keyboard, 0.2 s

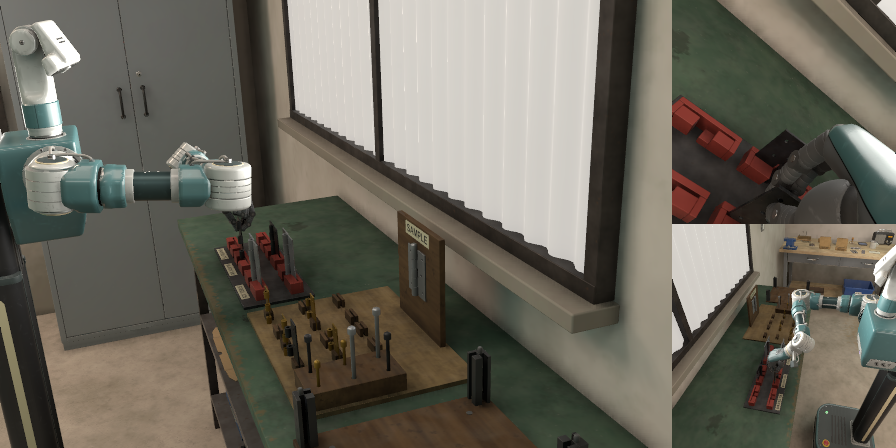R -286 597 1757, 6 100 0, 95 -5 31, 0, tips 15 41 124, 23 55 125, 7 55 125, -11 42 56, -22 42 51. Base. Camera 1490, -2 33 95, 100 6 0

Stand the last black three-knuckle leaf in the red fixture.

> a1 f5
